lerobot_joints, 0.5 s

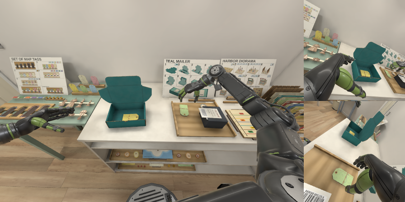R joints 60 56 -47 72 101 -84 -62, 520 -352 956, 0 -1 -100, 33 94 -1, 72, tips 15 3 125, 21 91 126, 4 90 125, -12 91 122, -27 91 108. L joints -2 66 7 105 121 -49 19, 450 290 1040, 0 -91 -42, -100 0 0, 96, tips 15 12 123, 21 -106 124, 4 -107 126, -13 -107 122, -28 -103 103. Torso joints 429. Base. Camera 103 -18 1403, 71 -16 -69, -22 -98 0
{"right_j1.pos": 59.7, "right_j2.pos": 56.2, "right_j3.pos": -46.6, "right_j4.pos": 72.2, "right_j5.pos": 101.1, "right_j6.pos": -83.5, "right_j7.pos": -61.8, "right_grip.pos": 75, "right_thumb_x.pos": 15.0, "right_thumb_y.pos": 3.0, "right_thumb_z.pos": 124.6, "right_index_x.pos": 21.1, "right_index_y.pos": 90.5, "right_index_z.pos": 125.5, "right_middle_x.pos": 3.8, "right_middle_y.pos": 90.4, "right_middle_z.pos": 125.2, "right_ring_x.pos": -12.2, "right_ring_y.pos": 91.4, "right_ring_z.pos": 121.6, "right_little_x.pos": -27.0, "right_little_y.pos": 91.2, "right_little_z.pos": 108.5, "left_j1.pos": -1.5, "left_j2.pos": 66.4, "left_j3.pos": 6.8, "left_j4.pos": 104.8, "left_j5.pos": 120.6, "left_j6.pos": -48.8, "left_j7.pos": 18.8, "left_grip.pos": 100, "left_thumb_x.pos": 15.4, "left_thumb_y.pos": 12.4, "left_thumb_z.pos": 123.0, "left_index_x.pos": 21.4, "left_index_y.pos": -105.6, "left_index_z.pos": 124.3, "left_middle_x.pos": 4.4, "left_middle_y.pos": -106.8, "left_middle_z.pos": 125.5, "left_ring_x.pos": -12.6, "left_ring_y.pos": -107.0, "left_ring_z.pos": 121.5, "left_little_x.pos": -28.0, "left_little_y.pos": -102.7, "left_little_z.pos": 103.2, "t1.pos": 429.4, "forward.pos": 0.0, "left.pos": 0.0, "turn_left.pos": 0.0}

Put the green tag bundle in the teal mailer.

{"right_j1.pos": 51.6, "right_j2.pos": 54.3, "right_j3.pos": -49.2, "right_j4.pos": 70.3, "right_j5.pos": 100.8, "right_j6.pos": -74.0, "right_j7.pos": -67.4, "right_grip.pos": 76, "right_thumb_x.pos": 15.0, "right_thumb_y.pos": 2.7, "right_thumb_z.pos": 124.5, "right_index_x.pos": 21.1, "right_index_y.pos": 90.3, "right_index_z.pos": 125.5, "right_middle_x.pos": 3.8, "right_middle_y.pos": 90.6, "right_middle_z.pos": 125.2, "right_ring_x.pos": -12.1, "right_ring_y.pos": 91.6, "right_ring_z.pos": 121.6, "right_little_x.pos": -27.2, "right_little_y.pos": 91.7, "right_little_z.pos": 108.3, "left_j1.pos": -1.5, "left_j2.pos": 66.5, "left_j3.pos": 6.8, "left_j4.pos": 104.9, "left_j5.pos": 120.6, "left_j6.pos": -48.8, "left_j7.pos": 18.9, "left_grip.pos": 100, "left_thumb_x.pos": 16.1, "left_thumb_y.pos": 12.1, "left_thumb_z.pos": 122.8, "left_index_x.pos": 21.3, "left_index_y.pos": -106.1, "left_index_z.pos": 124.1, "left_middle_x.pos": 4.3, "left_middle_y.pos": -106.9, "left_middle_z.pos": 125.1, "left_ring_x.pos": -12.3, "left_ring_y.pos": -106.4, "left_ring_z.pos": 121.4, "left_little_x.pos": -28.3, "left_little_y.pos": -104.6, "left_little_z.pos": 102.6, "t1.pos": 428.3, "forward.pos": 0.0, "left.pos": 0.1, "turn_left.pos": 0.0}
